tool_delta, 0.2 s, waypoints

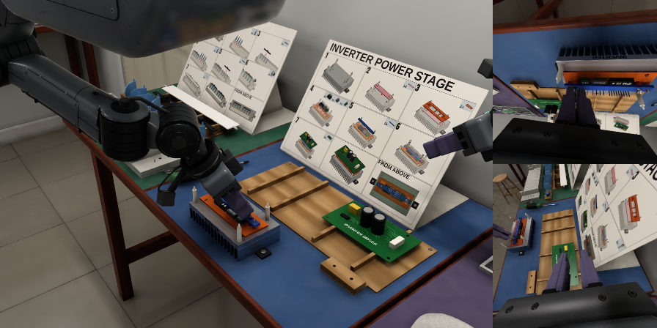R 327 393 718, -46 64 61, 80 0 60, 22. L -11 512 706, 48 86 18, -37 1 93, 8. Base. Camera 601, 0 51 86, 100 1 0

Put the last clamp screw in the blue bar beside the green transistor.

R500500500500500500500 L503500506501504499493 B500500500
